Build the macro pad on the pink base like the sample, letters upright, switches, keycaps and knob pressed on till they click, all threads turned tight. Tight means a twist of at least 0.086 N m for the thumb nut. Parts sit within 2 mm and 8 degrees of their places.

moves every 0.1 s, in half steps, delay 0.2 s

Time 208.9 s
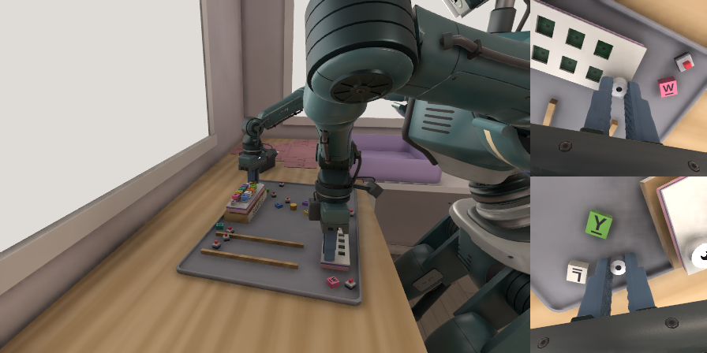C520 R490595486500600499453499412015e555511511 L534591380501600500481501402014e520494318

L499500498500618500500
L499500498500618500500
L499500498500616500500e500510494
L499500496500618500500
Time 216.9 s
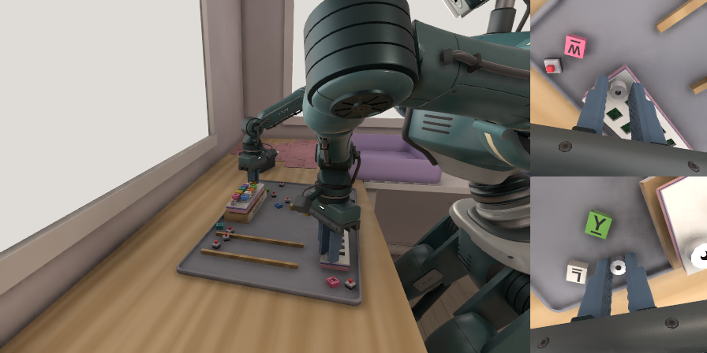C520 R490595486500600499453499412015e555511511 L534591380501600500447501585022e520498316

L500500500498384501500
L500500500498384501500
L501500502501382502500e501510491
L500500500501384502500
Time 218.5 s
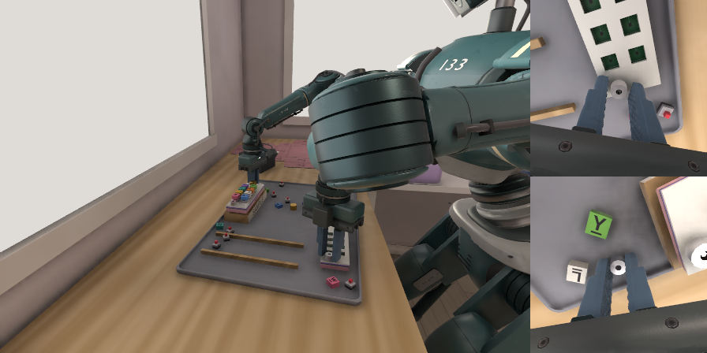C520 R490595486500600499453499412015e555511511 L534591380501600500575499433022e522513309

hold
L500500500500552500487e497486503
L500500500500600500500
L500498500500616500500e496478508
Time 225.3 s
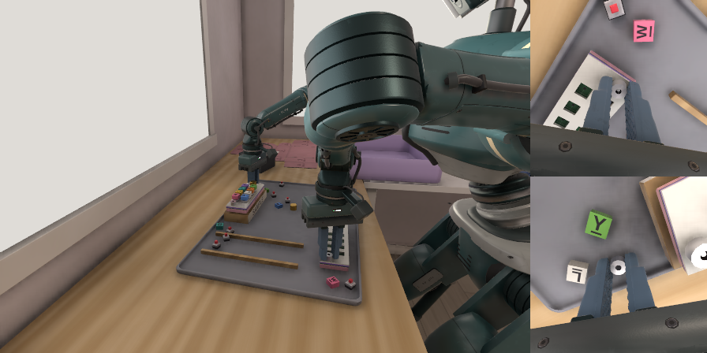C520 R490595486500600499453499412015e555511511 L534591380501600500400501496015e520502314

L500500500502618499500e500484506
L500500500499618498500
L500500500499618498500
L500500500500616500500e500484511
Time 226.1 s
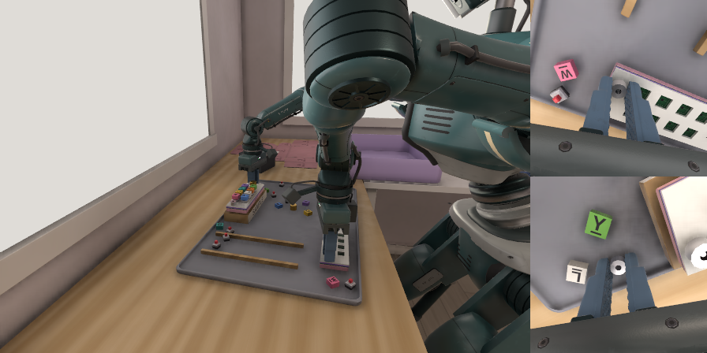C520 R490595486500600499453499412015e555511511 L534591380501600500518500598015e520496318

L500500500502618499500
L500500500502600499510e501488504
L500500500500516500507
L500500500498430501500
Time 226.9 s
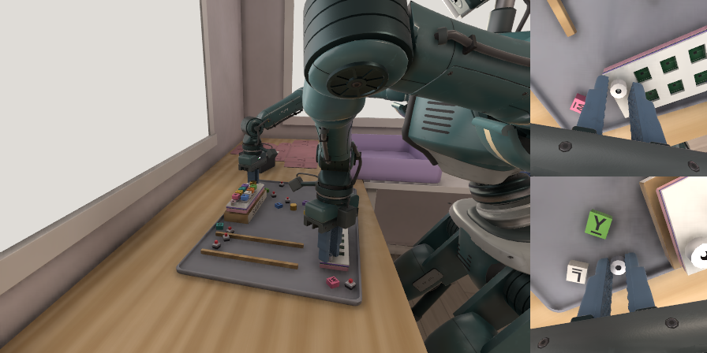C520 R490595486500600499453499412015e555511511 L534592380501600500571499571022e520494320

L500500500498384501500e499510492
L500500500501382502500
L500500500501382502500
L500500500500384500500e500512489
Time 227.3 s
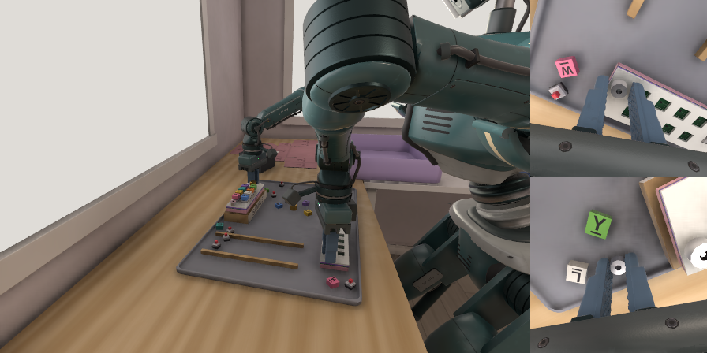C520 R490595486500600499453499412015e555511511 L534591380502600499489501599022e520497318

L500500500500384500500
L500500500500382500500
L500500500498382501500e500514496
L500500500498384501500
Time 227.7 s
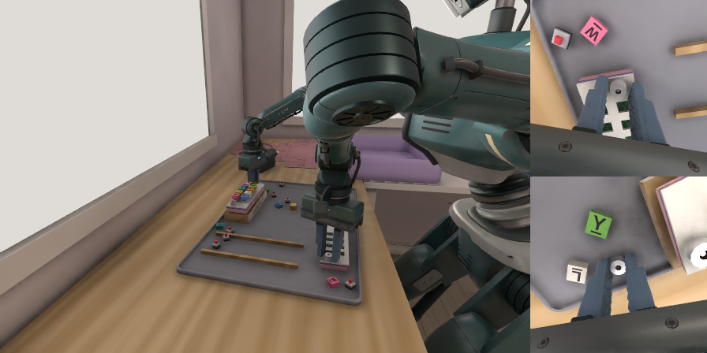C520 R490595486500600499453499412015e555511511 L534591380502600500416501554022e520500315

L501500502500382500500
L502502499500382500500e502512493
L502500499499384503500
L500500500499384503500
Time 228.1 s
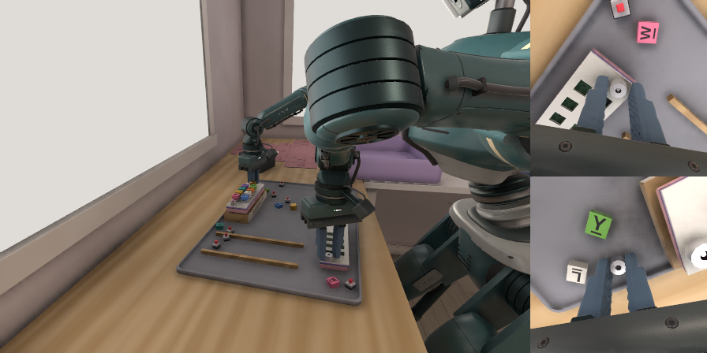C520 R490595486500600499453499412015e555511511 L534591380502600500406502467022e520504313

L500500500500384500500
L500500500500384500500e502516495
L500500500498382501500
L501500502498384501500
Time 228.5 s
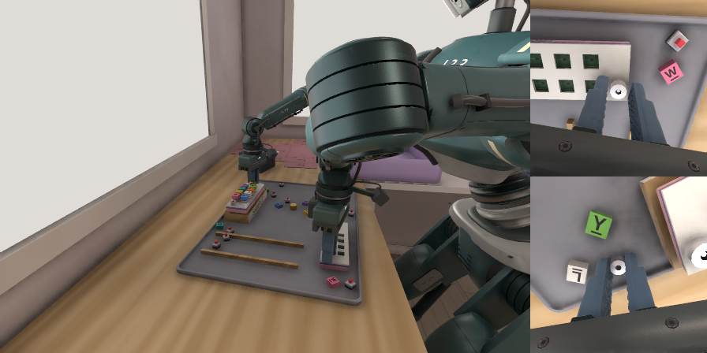C520 R490595486500600499453499412015e555511511 L534591380501600501466501406022e521507311

L500502500500384500500e502514495
L498500501501390502500
L500500500500434500500
L502500499500478500500
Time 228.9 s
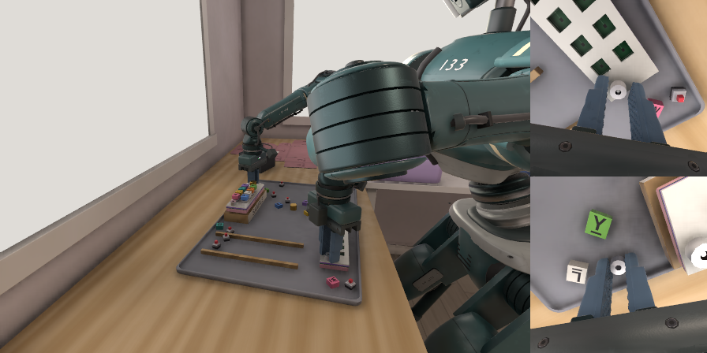C520 R490595486500600499453499412015e555511511 L534592380501600500553500415022e521511310

hold
hold
L500500500500546500478
L500500500499590498500
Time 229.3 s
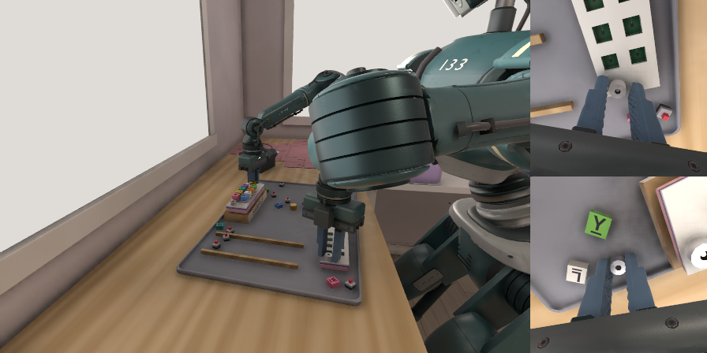C520 R490595486500600499453499412015e555511511 L534591380501600501576500435022e522512309

L500500500499604498500e496482506
L500500500500606500500
L500500500502604499500e498482507
L500500500502604499500
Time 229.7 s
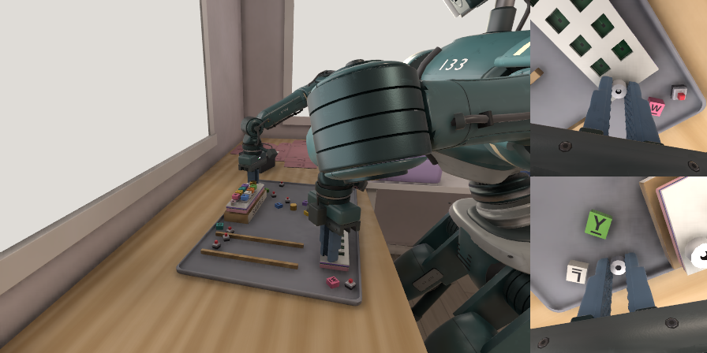C520 R490595486500600499453499412015e555511511 L534591380502600500531500405015e521510310

L500500500500606500500
L500500500500606500500e497482510
L500500500502604499500
L500500500502604499500
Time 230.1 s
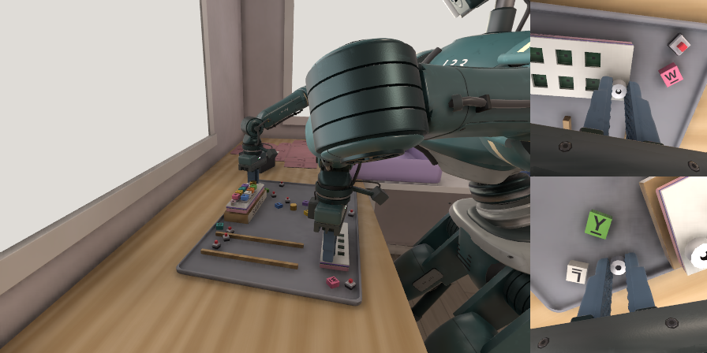C520 R490595486500600499453499412015e555511511 L534591380501600500453501412014e521507312

L500500500500606500500e498482511
L500500500500606500500
L500500500499606498500
L500500500499606498500
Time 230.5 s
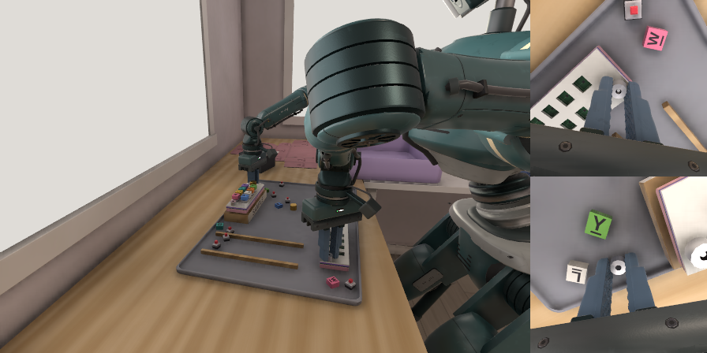C520 R490595486500600499453499412015e555511511 L534592380501600500404501473014e520503314

L500500500502606499500e500484506
L500500500502606499500
L500500500499606498500
L500500500499602498500e499486513
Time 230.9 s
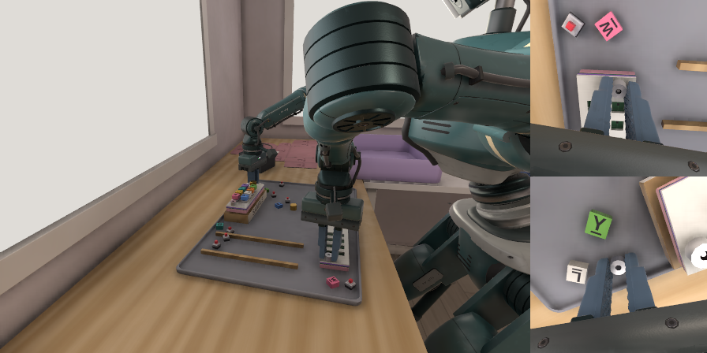C520 R490595486500600499453499412015e555511511 L534592380501600500414501551014e520500315

L500500500500576500500
L500500500500548500500
L500500500500536500500
L500500500500534500500
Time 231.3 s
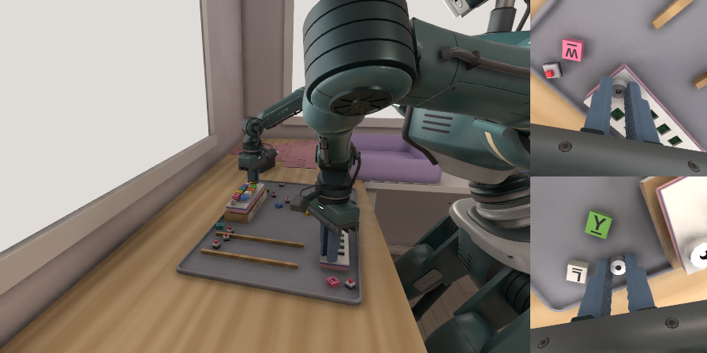C520 R490595486500600499453499412015e555511511 L534592380501600500469501595014e520497317

L500500500500534500500
L500500500500536500500
L500500500500538500500
L500500500500540500500
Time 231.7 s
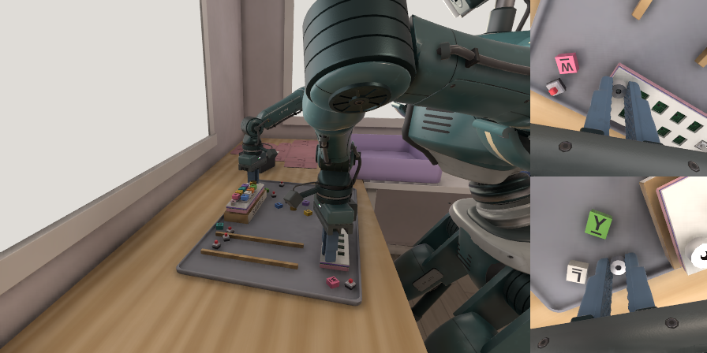C520 R490595486500600499453499412015e555511511 L534592380501600500496500600014e520497318

L500500500500542500500e500490506
L500500500499542498500
L500500500499542498500
L500500500502542499500
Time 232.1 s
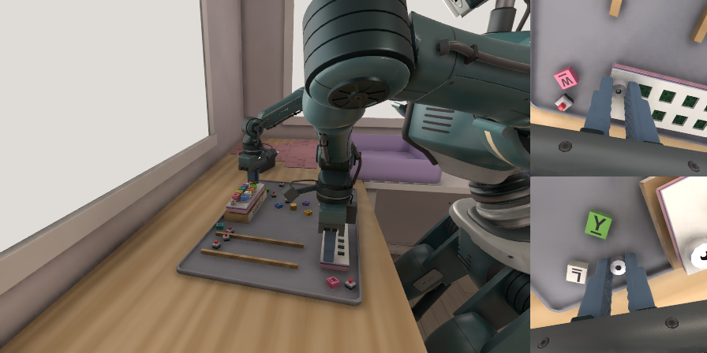C520 R490595486500600499453499412015e555511511 L534592380501600500526500596014e520495319

L500500500502542499500
L500500500500542500500
L500500500500542500500
L500500500500542500500e500490506
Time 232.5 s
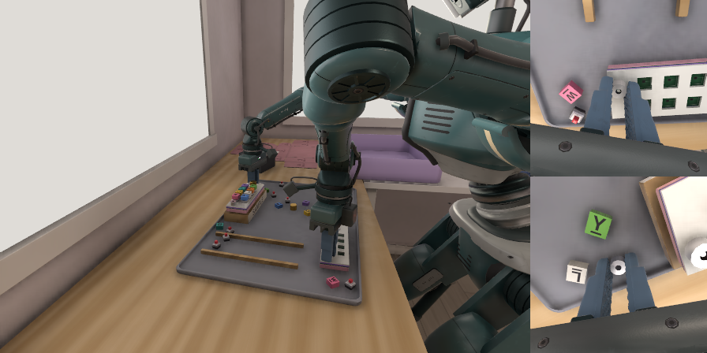C520 R490595486500600499453499412015e555511511 L534592380501600500556499583014e520495319

L500500500500542500500
L500500500500540500500
L500500500500530500500
L500500500500518500500
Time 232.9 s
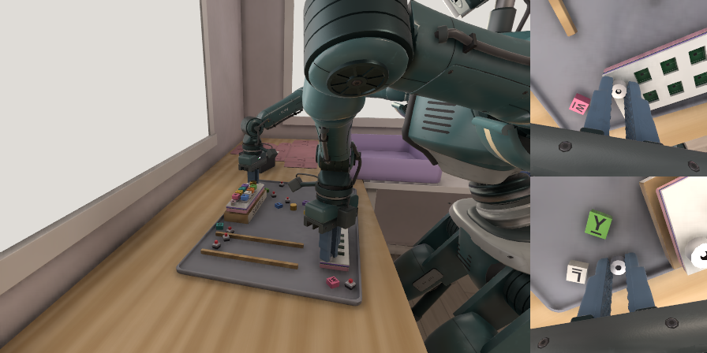C520 R490595486500600499453499412015e555511511 L534592380501600500580499560014e520493320

L500500500500514500500
L500500500500514500500
L500500500500514500500
L500500500500516500500
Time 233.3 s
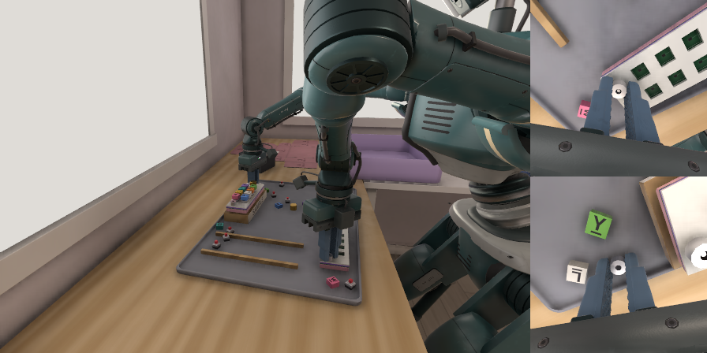C520 R490595486500600499453499412015e555511511 L534592380501600500589499545014e520493320

L500500500500526500500
L500500500500534500500
L500500500500530500500
L500500500500520500500
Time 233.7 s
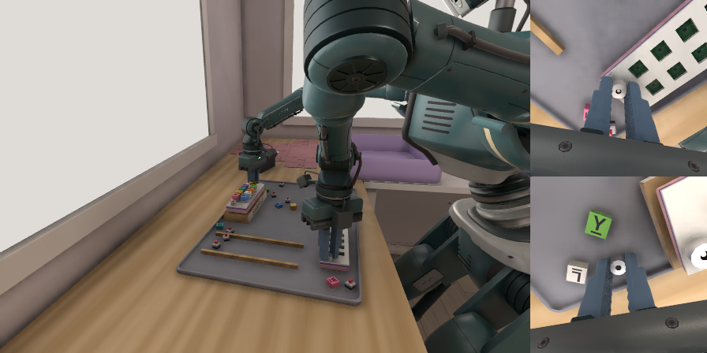C520 R490595486500600499453499412015e555511511 L534592380501600500595499532014e520492320

L500500500500514500500
L500500500500514500500
L500500500500514500500
L500500500500496500500
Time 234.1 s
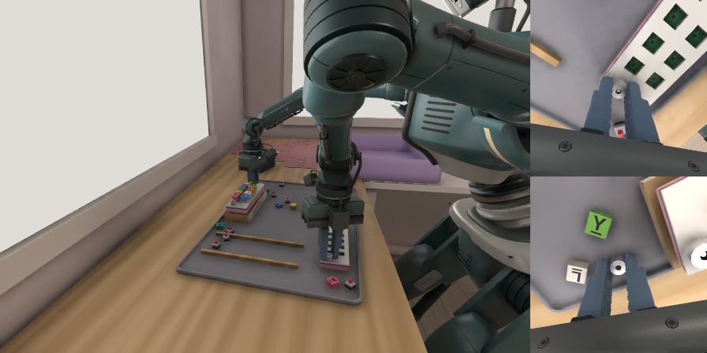C520 R490595486500600499453499412015e555511511 L534592380501600500599499515014e520492321

hold
hold
hold
hold
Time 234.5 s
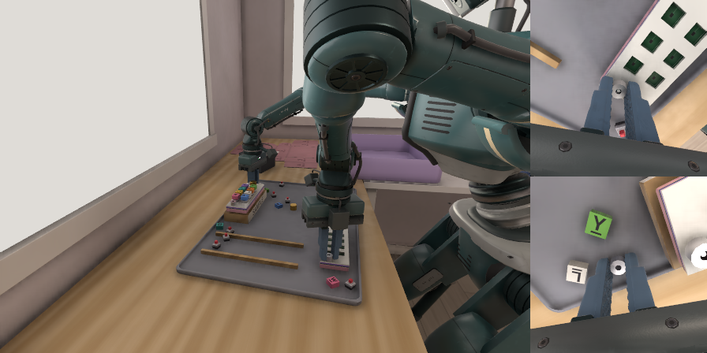C520 R490595486500600499453499412015e555511511 L534592380501600500599499513014e520492321

L500500500500516500500
L500500500500528500500
L500500500500520500500
hold
hold
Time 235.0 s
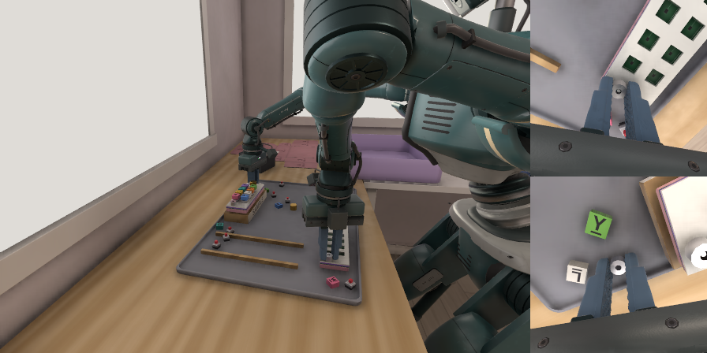C520 R490595486500600499453499412015e555511511 L534592380501600500600499503014e520492321

L500500500500502500510
L500500500500502500508
hold
hold
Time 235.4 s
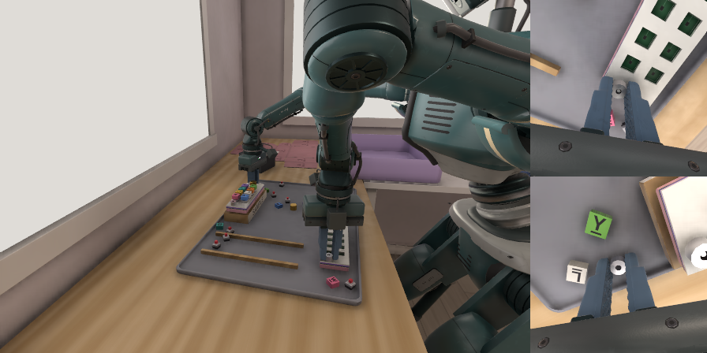C520 R490595486500600499453499412015e555511511 L534592380501600500600499500017e520492321

R500498500 L500498500
R500484500 L500486500
R506468498500498500500 L501476497500496500500
R534462487500482500500 L507482485500480500500
R565468474500464500500 L513492467500458500503
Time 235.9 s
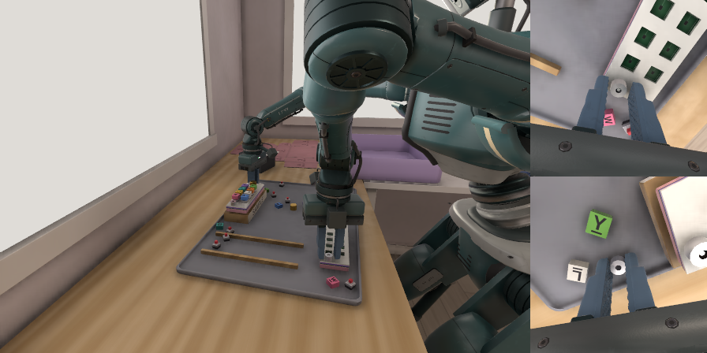C520 R490594486500600499453499412015e556511511 L534590380501600500600499499022e520491320

R593478457500446500500 L522500451500436500500
R612490439500434500500 L527502441500424500500e524542416
R613496426499428498500 L525506446500432500500e527558411
R604496417499426498500 L518512457499448498500
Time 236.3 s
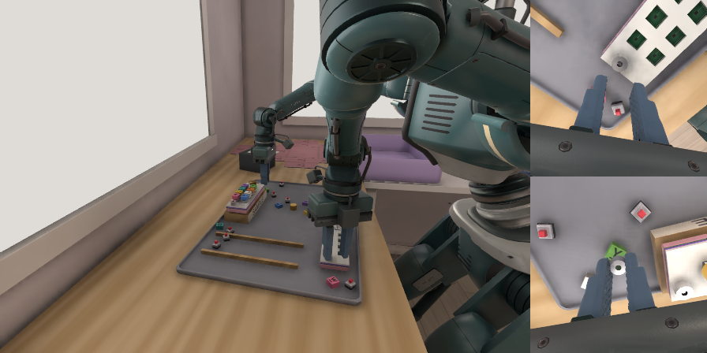C520 R503587481499600499477499403015e564507518 L537588374501600500596499529025e523490313

R590496409499424498500e492494496 L509508478499472498500
R580496400497424499500e467488480
R567496392497426499500 L500500500
R558496385500428500500
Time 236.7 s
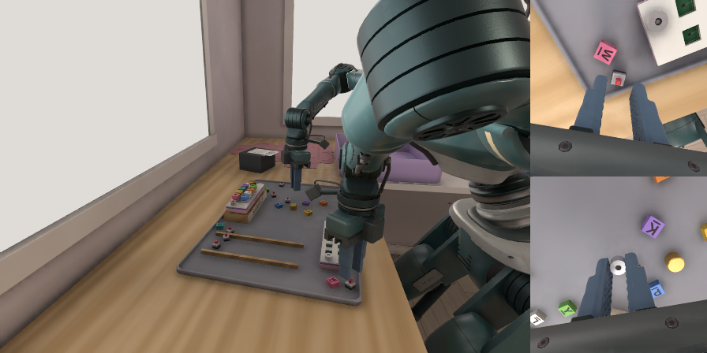C520 R526586463500600500533500406015e568505520 L541589365502600500577498563025e528499299

R547496374500426500500
R534496372497428499500
R523500389497442499500
R511502415498458501500e445500414
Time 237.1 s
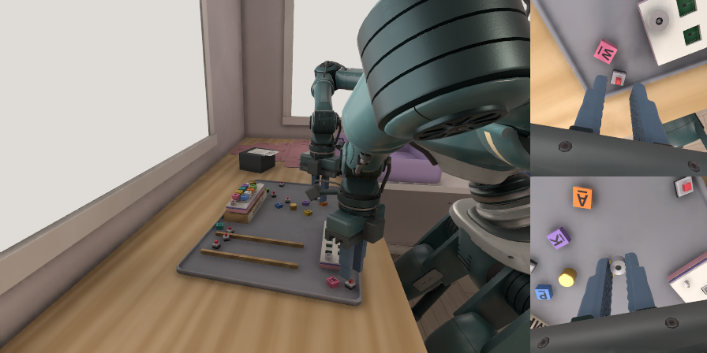C520 R539585437500600500579500439015e551504507 L541589365502600500577499564025e528499299

R504508454498478501500e472504453
R501514485e491506486 L500500500
R500510500500500500500e498506501
R499504503500500500500e501500502
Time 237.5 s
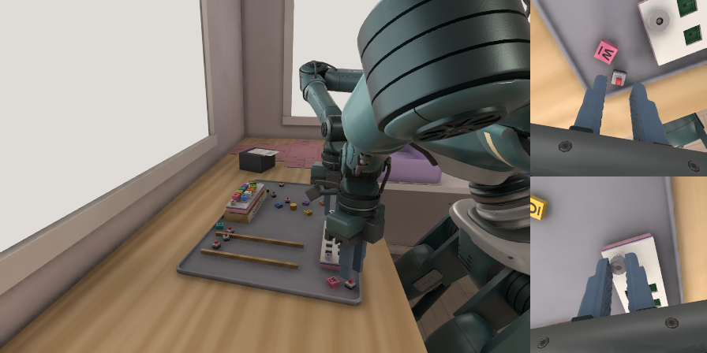C520 R543586418500600500595500468015e539505489 L541589364502600500577499563025e528499299

R498500501e501500504
hold
hold
hold
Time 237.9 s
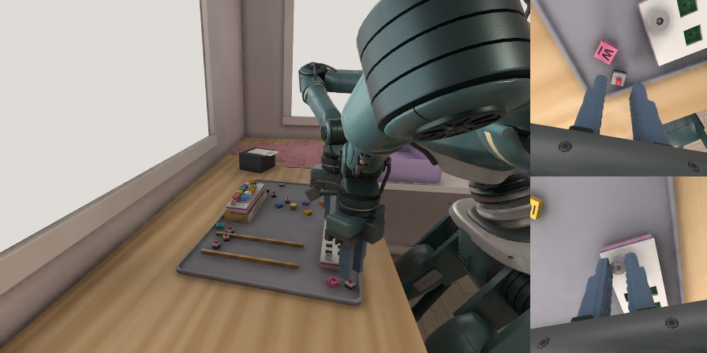C520 R543588418500600499595499469015e538506489 L541590365502600500577498563025e528499299

hold
hold
R498500501
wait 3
L502518499e500528494
R497502499 L502534499e498544490
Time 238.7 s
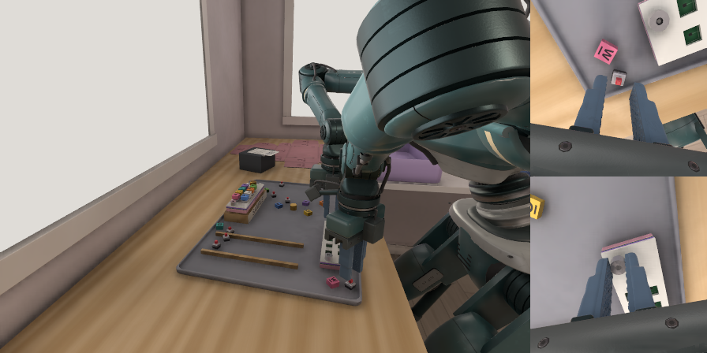C520 R542587418500600499595499469015e539506489 L541590365502600500577499563025e528499299

L499528498e499534498
R500504500 L500512500501500502475
R503506501
R500508500 L500502500
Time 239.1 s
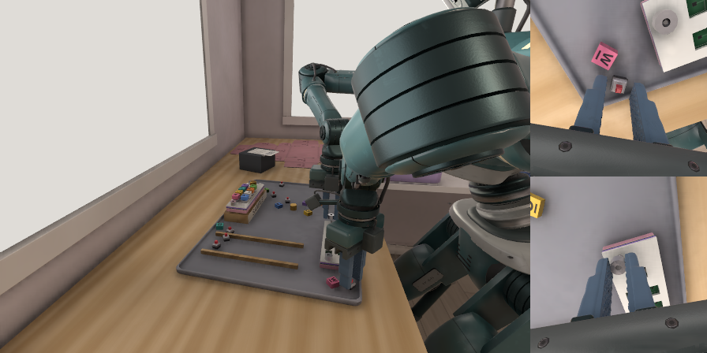C520 R542588418500600499595499469015e538506489 L541594364502600500577498563025e527505298

R500508500
R500508500
R500506500503500501500
hold
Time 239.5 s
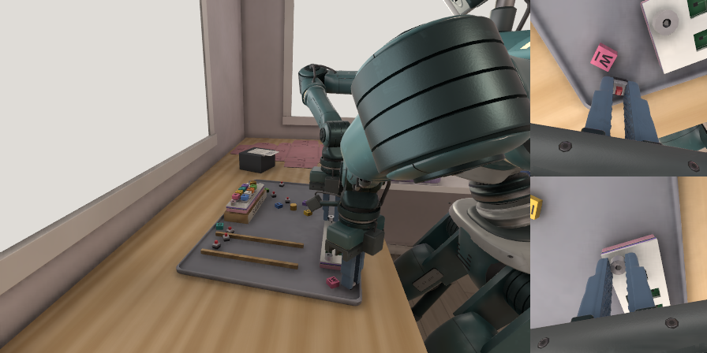C520 R542589418500600499595499469015e538507489 L541595364501600500577499564013e527506298

hold
R500500500500500500490
R500500500500508500500
R500498500500550500500
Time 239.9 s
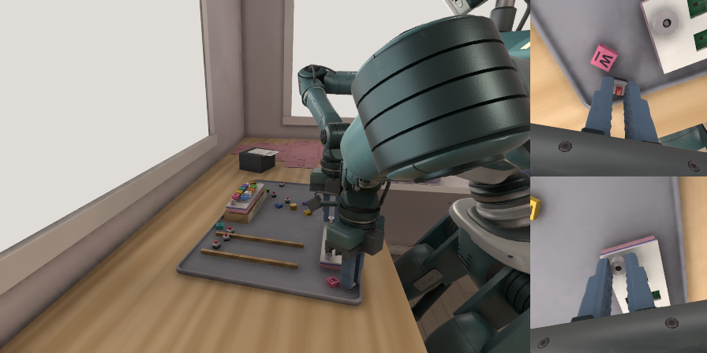C520 R542590418500600500595500469015e538507488 L541595364501600501577499564013e527506298

R498498501499594498500
R498498501499612498500
R500500500502616499500e502514506
R500500500502616499500
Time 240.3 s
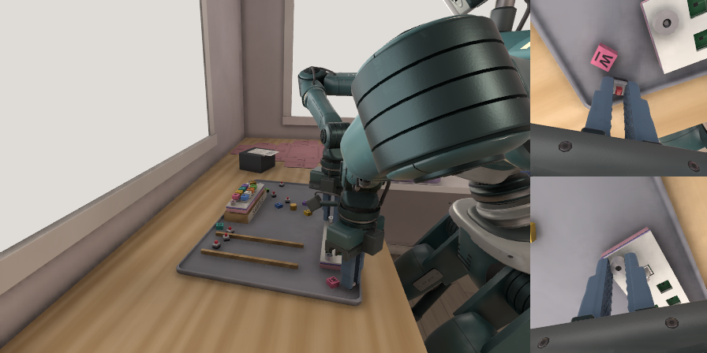C520 R542590418500600500577500436014e538509489 L541595364501600501577499564013e527506298

R500500500500616500500
R500500500500616500500
R500500500501616497500
R500500500501616497500e505516507
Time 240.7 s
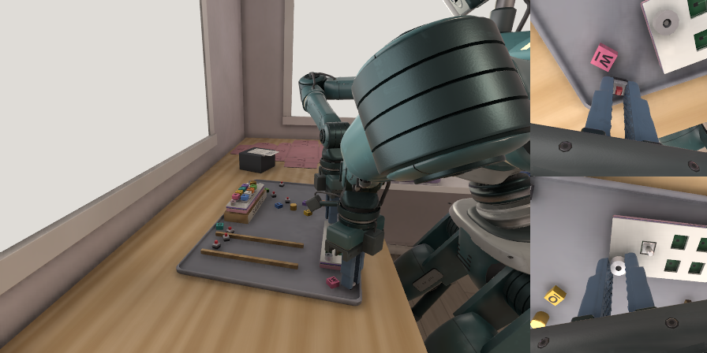C520 R542589418500600500498500400014e539514491 L541595364501600501577499564013e528506298

R500502500500616500500
R500500500500618500500
R500500500502618499500
R500500500502618499500
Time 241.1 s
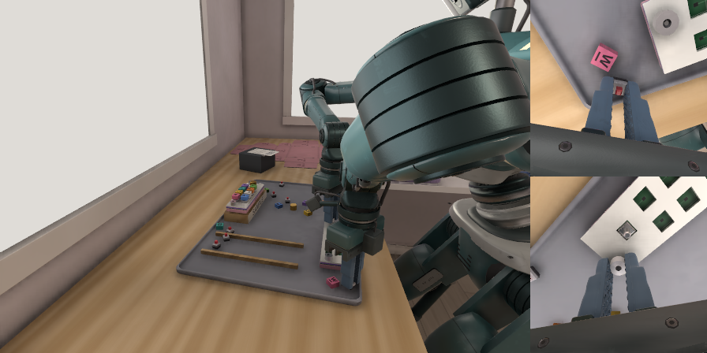C520 R542590418501600499421500438014e541518492 L541595364501600500577499564013e528506298

R500500500500616500500e506516504
R500500500500616500500
R500500500502616499500
R500500500501616497500
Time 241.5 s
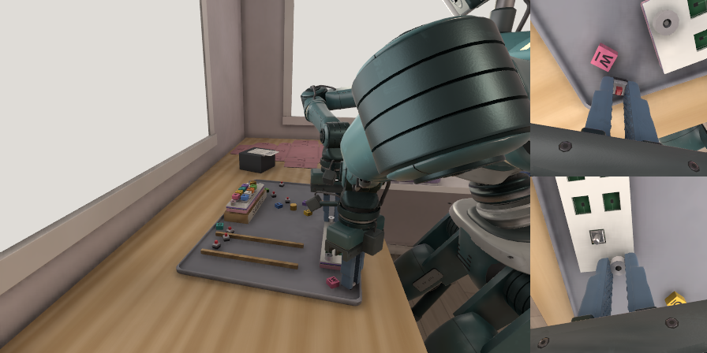C520 R542590418500600499403501524014e542523494 L541595364501600500577499564013e528506298

R500500500499618498500
R500502500500618500500e509524501
R500502500502616499500
R499500498502616499500
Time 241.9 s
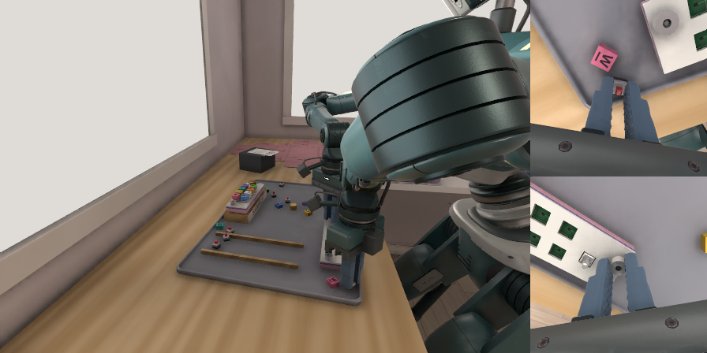C520 R542589418500600498457501590014e544529494 L541595364501600500577499564013e528506298

R497500499502616499500e507524502
R498500501500616500500
R498500501500602500510
R498500501500520500508
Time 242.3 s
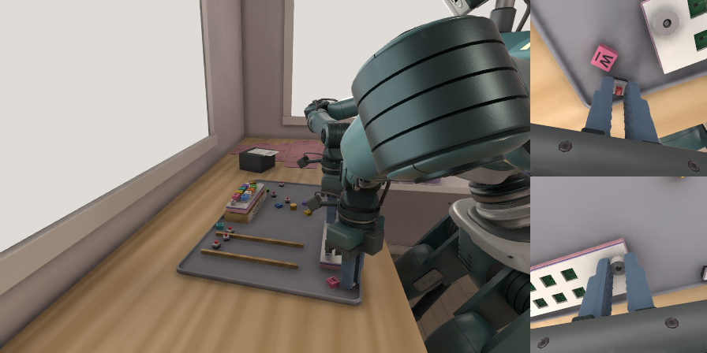C520 R542590418500600499544501590014e546534494 L541595364501600500577499564013e528506298

R499500498500430500500
R500500500500390500500e487468500
R500500500500384500500
R502500499498382501500
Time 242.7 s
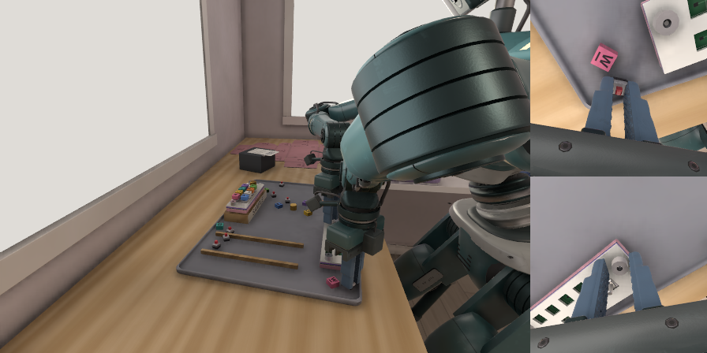C520 R542590418500600499557501582022e546536494 L541595364501600500577499564013e528506298

R502500499498382501500
R500500500500382500500
R500500500500382500500e489468498
R500500500498382501500
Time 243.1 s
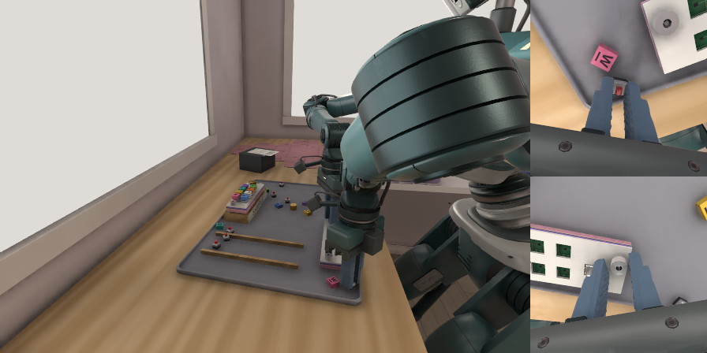C520 R542590418500600499472501596022e544530494 L541595364501600500577499564013e528506298

R502500499498382501500
R500500500498384501500
R500500500498384501500
R501500502499384503500
